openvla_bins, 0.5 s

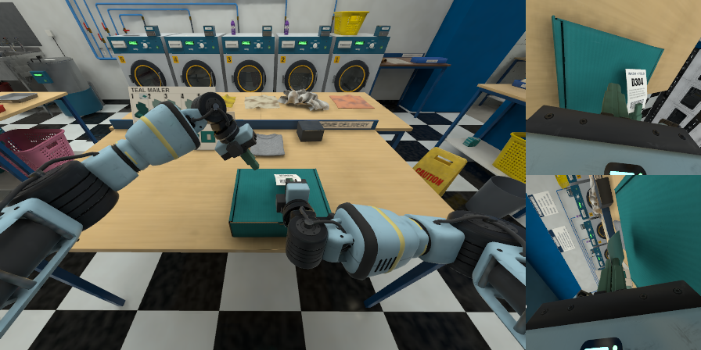R 77 23 505, -1 -47 88, -1 88 47, 0. L -25 -31 552, 53 64 56, 85 -39 -35, 0. Base. Head 0 42. Camera 513, 0 -74 -67

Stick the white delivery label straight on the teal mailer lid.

127 130 127 128 128 128 1 129 128 129 128 128 128 0 128 128 128 128 128
